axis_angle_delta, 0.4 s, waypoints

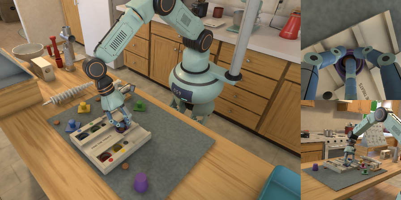R 522 45 59, -18 37 -91, 79 61 9, 14, tips 0 -18 149, 12 7 147, -12 7 147. Base. Camera 894 508 626, -59 -53 -61, -68 73 3

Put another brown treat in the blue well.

position: -0.1 -0.1 1.0; gripper: 4.0; thumb: 0.0 -1.4 -0.3; index: 1.6 0.9 0.0; middle: -1.5 0.9 0.0
base: 0.0 0.0 0.0
